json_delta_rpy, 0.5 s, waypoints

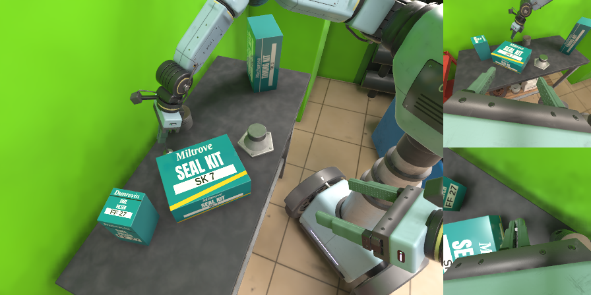R 610 -408 95, 40 -5 -92, -12 -99 0, 5. L 422 55 292, 27 -84 -48, -96 -22 -16, 87. Camera 658 139 700, -24 -55 -80, -87 48 -7

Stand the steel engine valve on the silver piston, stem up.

{"right": {"position": {"x": -69.4, "y": 34.2, "z": 97.3}, "rotation": {"roll": 0.0, "pitch": 0.1, "yaw": 9.7}, "grip": 0.00}, "left": {"position": {"x": 16.7, "y": -121.0, "z": -53.7}, "rotation": {"roll": -6.5, "pitch": 2.7, "yaw": -6.1}, "grip": 0.34}}
